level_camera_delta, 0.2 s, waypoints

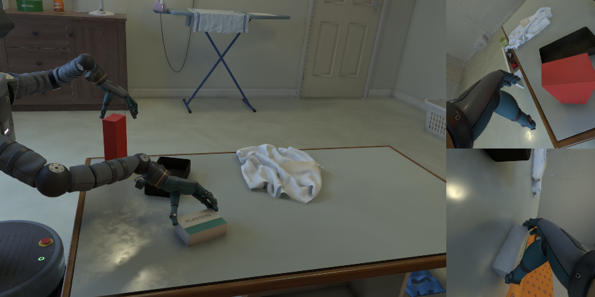R -40 636 951, 46 65 -61, 80 0 61, 96, tips 14 -20 119, 21 116 119, 4 114 122, -12 106 121, -28 103 103. L -363 486 1371, 0 100 0, -97 0 -24, 96, tips 15 12 123, 21 -106 124, 4 -106 125, -13 -107 122, -28 -104 102. Camera 671, 3 40 92, 100 -7 0

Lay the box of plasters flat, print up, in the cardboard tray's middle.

R501498500501501499500t500498499i499501499m500502499r500503499l500502499 L500500500500500500500
